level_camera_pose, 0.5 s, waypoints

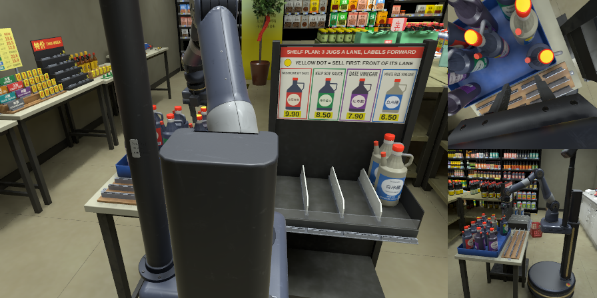R -88 383 1042, 7 99 15, 94 -1 -35, 52. Base. Camera 642, -1 44 90, 100 2 0
R478596510507599515594499465052 B500500500

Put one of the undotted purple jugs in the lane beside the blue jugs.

R428596524512598516583499444052
